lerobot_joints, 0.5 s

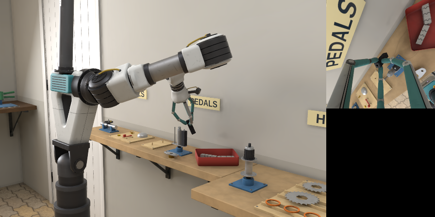R joints 132 57 -121 125 -101 60 69, 534 -159 144, 53 13 -84, -85 0 -53, 15, tips 0 -14 199, 7 5 198, -15 9 199. Torso joints 312. Camera -689 -1216 469, 70 70 -16, 71 -71 0
{"j1.pos": 131.5, "j2.pos": 56.7, "j3.pos": -121.2, "j4.pos": 124.9, "j5.pos": -100.7, "j6.pos": 59.8, "j7.pos": 68.9, "grip.pos": 8, "thumb_x.pos": 0.0, "thumb_y.pos": -14.4, "thumb_z.pos": 199.0, "index_x.pos": 7.1, "index_y.pos": 5.1, "index_z.pos": 198.3, "middle_x.pos": -15.3, "middle_y.pos": 9.0, "middle_z.pos": 199.2, "t1.pos": 312.2}

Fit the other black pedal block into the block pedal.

{"j1.pos": 140.6, "j2.pos": 41.0, "j3.pos": -119.1, "j4.pos": 121.5, "j5.pos": -89.9, "j6.pos": 74.7, "j7.pos": 17.1, "grip.pos": 0, "thumb_x.pos": 0.0, "thumb_y.pos": -7.3, "thumb_z.pos": 196.7, "index_x.pos": 0.1, "index_y.pos": 1.1, "index_z.pos": 195.4, "middle_x.pos": -5.3, "middle_y.pos": 1.0, "middle_z.pos": 195.2, "t1.pos": 312.9}
